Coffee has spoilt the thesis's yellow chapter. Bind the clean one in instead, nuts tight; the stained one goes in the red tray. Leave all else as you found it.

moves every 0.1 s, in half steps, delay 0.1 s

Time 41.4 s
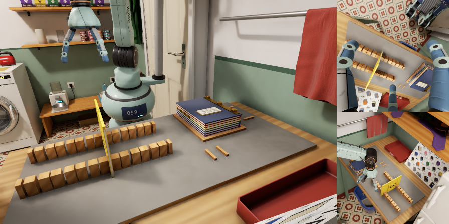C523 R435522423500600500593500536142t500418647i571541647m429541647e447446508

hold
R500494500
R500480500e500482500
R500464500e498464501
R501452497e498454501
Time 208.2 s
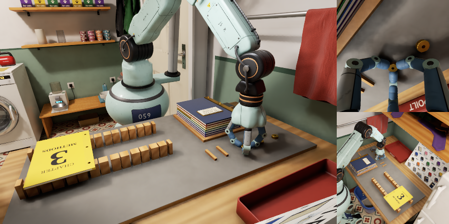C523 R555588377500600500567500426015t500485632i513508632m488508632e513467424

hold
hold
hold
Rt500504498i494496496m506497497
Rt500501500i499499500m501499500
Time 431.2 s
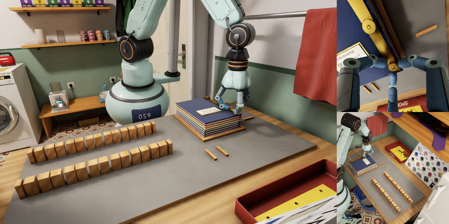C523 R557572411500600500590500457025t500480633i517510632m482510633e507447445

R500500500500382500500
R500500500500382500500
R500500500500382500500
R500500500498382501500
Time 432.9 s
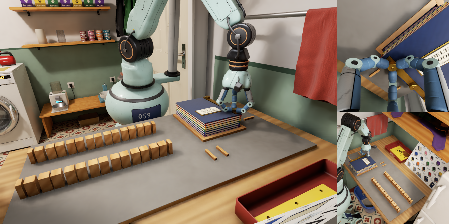C523 R557572411499600500430500572015t500484632i513508632m486508633e507447445

R500500500500508500500m512493491
R500500500500550500500
R500500500500594500500
R500500500500614500500i488494492m513492491
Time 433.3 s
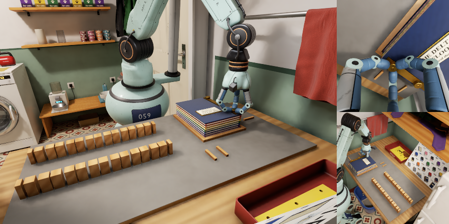C523 R557572411499600500451500587014t500485632i513507632m487508632e507447445

R500500500500616500500t500510494i487493490m514491489
R500500500500620500500t500511493i485492488m516490487
R500500500500620500500t500512492i484491487
R500500500500618500500
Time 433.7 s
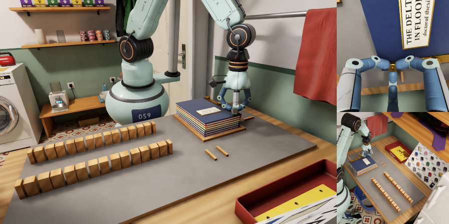C523 R557572411500600500536500593014t500485632i513507632m487508632e507447445

R500500500500618500500
R500500500500618500500
R499500498500620500500
R500500500500618500500
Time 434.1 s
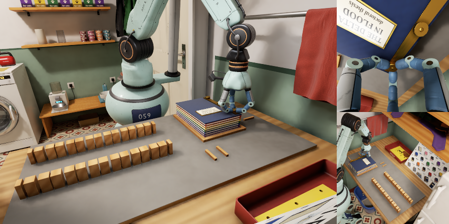C523 R557573411500600500595500531014t500485632i513507632m487508632e507447445

R498500501500620500500
R498500501500618500500
R498500501500618500500
R498500501500620500500
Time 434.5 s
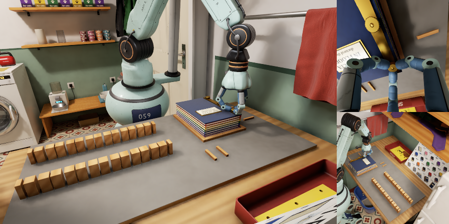C523 R557573411500600500584500445014t500485632i513507632m487508632e507447445

R498500501502620499500
R498500501502620499500
R498500501500620500500
R498500501500620500500
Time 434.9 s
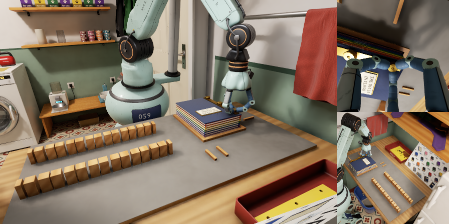C523 R557573411500600500509500400014t500485632i513507632m487508632e507447445

R498500501500618500500
R500500500500620500500
R500500500500620500500t500511493i483492487m516489487
R500500500500618500500
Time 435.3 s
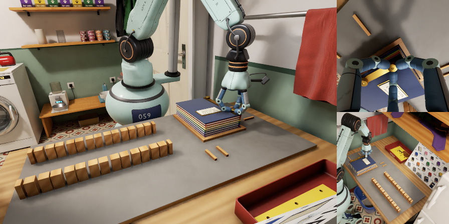C523 R557573411500600500428500430014t500485632i513507632m487508632e507447445

R500500500500618500500
R500500500500618500500
R500500500500610500500
R500500500500570500500
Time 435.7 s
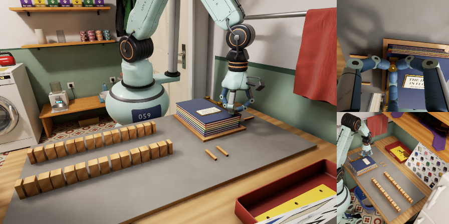C523 R557573411500600500401500512014t500485632i513507632m487508632e507447445

hold
Rt500510494i485493489m514489488
Rt500508495i488494491m512491490
Rt500507496i490495493m510492493
R500498500500502500500t500502499i496498498m504497498
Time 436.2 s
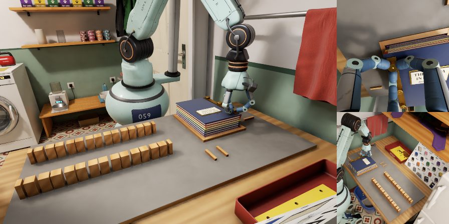C523 R557573411500600500405500531014t500485632i513507632m487508632e507447445

R500498500500498500500t500499500i501500500m499500500
R500498500500458500500t500497500i503502500m497502500
R500498500500416500500t500496499i503502499m497502499
R500498500500396500500
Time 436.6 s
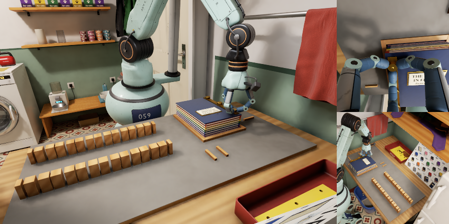C523 R557572411500600500401500510019t500482632i515508632m485509633e507447445

R500500500500392500500i502501500m498501500
R500500500500392500500t500499501
R500500500500392500500i501501501
R500500500500392500500
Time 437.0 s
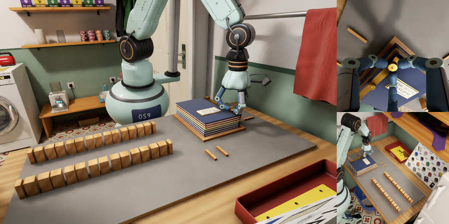C523 R557572411500600500424500435024t500480632i517509632m483510632e507447445

R500500500500392500500
R500500500500392500500
R500500500500392500500
R500500500500394500500
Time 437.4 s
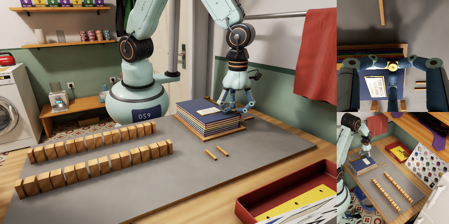C523 R557572411500600500495500400024t500479633i517510632m483510632e507447445

R500500500500392500500
R500500500500392500500
R500500500500394500500
R500500500500390500500
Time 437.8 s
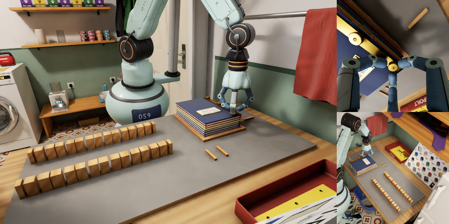C523 R557572411500600500569500427024t500479633i517510632m483510632e507447445

R500500500500392500500
R500500500500392500500
R500500500500392500500
R500502500500392500500
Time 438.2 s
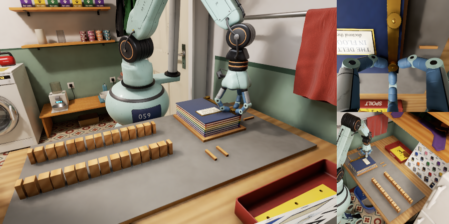C523 R557572411500600500600500501024t500479633i517510632m483510632e507447445

R500504500500400500500t500506500i496498500m504498500
R500502500500438500500
Ri496498500m504498500
Rt500499500i496497500m501500500
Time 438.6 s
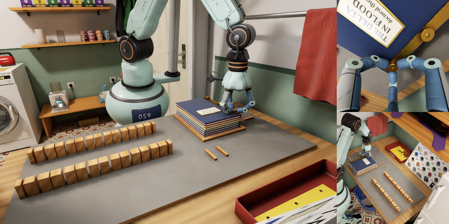C523 R557573411500600501583500556018t500484633i515509633m485509633e507447445

Rt500504497i494496496m507496496
Rt500510493i488493490m513492490
Ri488493489m514492489
Ri489494491m512493491
Ri489494492
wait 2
R500500500500542500500
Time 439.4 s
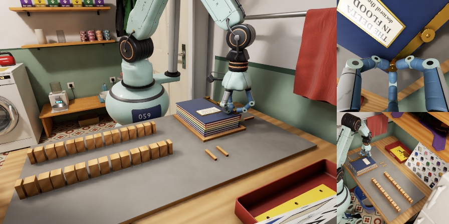C523 R557573411500600501583500555015t500485632i513507632m487508632e507447445

R500500500500584500500
R500500500500600500500i488494491m512491490
R500500500500600500500t500510493i486494490m513490489
R500500500500600500500t500512492i483494488m514488487
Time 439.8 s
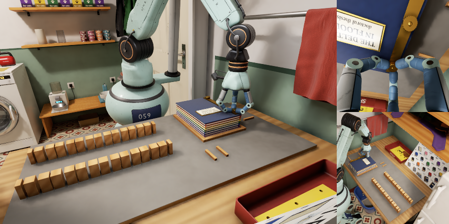C523 R557573411500600500600500509015t500485632i514506632m487509632e507447445

R500500500500600500500t500513491i481494486m516487486
R500500500500600500500t500511493i483495488m514488488
R500500500500602500500t500512492i481494487m515486486
R500500500500604500500
